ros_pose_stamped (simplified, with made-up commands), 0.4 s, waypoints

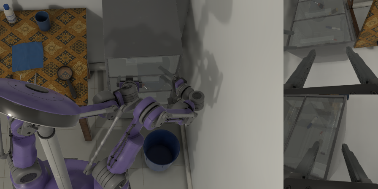R 472 -347 226, 66 68 -31, 22 22 95, 55. L 378 -200 322, 67 8 -73, -12 99 0, 75. Camera -385 -280 1875, 41 1 -91, 10 -99 4
right_pose: {position: {x: 0.4716, y: -0.3470, z: 0.2260}, orientation: {x: 0.306, y: 0.748, z: 0.546, w: 0.221}}
right_gripper: {position: 0.0552}
left_pose: {position: {x: 0.3777, y: -0.1997, z: 0.3219}, orientation: {x: -0.057, y: 0.929, z: 0.021, w: 0.364}}
left_gripper: {position: 0.0750}

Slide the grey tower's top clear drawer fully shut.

finished: true
